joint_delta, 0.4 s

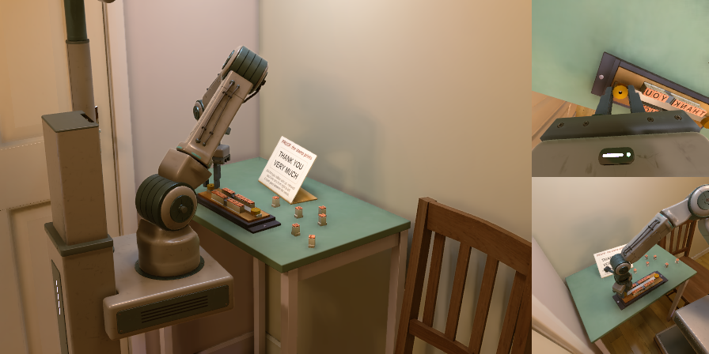R joints -15 43 55 105 -43 55 -127, 349 403 53, 1 -1 -100, 60 -80 1, 27. Torso joints 450. Base. Camera -496 -1549 843, 44 83 -34, 88 -47 0

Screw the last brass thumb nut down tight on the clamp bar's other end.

R498503497501497497503496
